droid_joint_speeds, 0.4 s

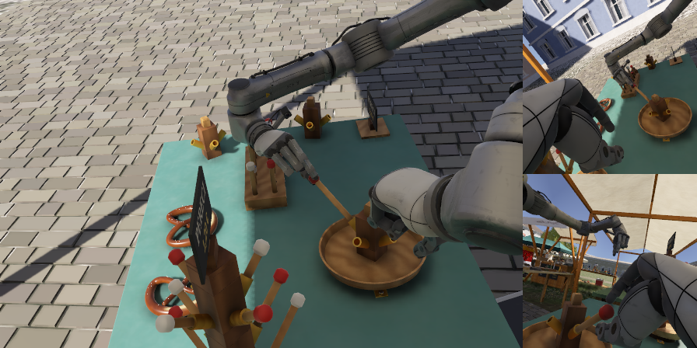R joints 40 44 -32 64 142 -91 -69, 576 -205 161, -42 68 -61, 16 71 69, 17, tips 15 27 134, 17 75 135, 7 47 77, -11 45 68. L joints 64 76 -57 111 128 -50 -37, 579 206 322, -8 -28 -96, -27 93 -25, 12, tips 15 -31 134, 16 -71 136, 7 -47 80, -11 -44 71. Torso joints 725. Base. Camera 835 669 772, -15 -83 -54, -96 26 -13

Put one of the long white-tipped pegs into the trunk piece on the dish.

[0.14, 0.23, -0.03, -0.06, -0.05, -0.13, -0.04, 0.83, 0.000, 0.000, 0.000, -0.002, 0.000, 0.000, 0.000, -0.001, 0.003, 0.000, -0.002, 0.002, 0.00, 0.00, 0.00, 0.00, 0.00, 0.00, 0.00, 0.88, 0.000, 0.000, 0.000, 0.000, 0.000, 0.000, 0.000, 0.000, 0.000, 0.000, 0.000, 0.000, 0.000, 0.000, 0.000, 0.000]
